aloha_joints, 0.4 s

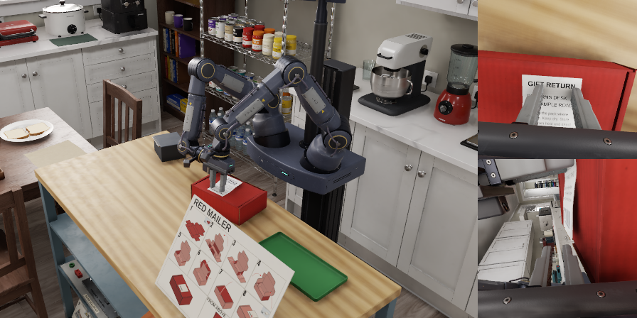R joints 1 55 -11 103 -111 -80 112, 415 -9 100, -15 98 -9, 1 -9 -100, 13. L joints -40 49 -26 89 -4 48 32, 515 42 86, 11 2 -99, 15 -99 0, 36. Torso joints 560. Base. Camera 1497 1282 1075, -58 -66 -48, -76 65 2
[-0.691, 0.850, -0.450, 1.546, -0.063, 0.832, 0.555, 0.33, 0.020, 0.966, -0.185, 1.805, -1.930, -1.401, 1.950, 0.12, 0.560, 0.000, 0.000, 0.000]

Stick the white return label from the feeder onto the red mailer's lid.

[-0.706, 0.835, -0.454, 1.565, -0.066, 0.832, 0.563, 0.33, 0.048, 0.893, -0.217, 1.805, -1.986, -1.464, 1.998, 0.12, 0.560, 0.000, 0.000, 0.000]
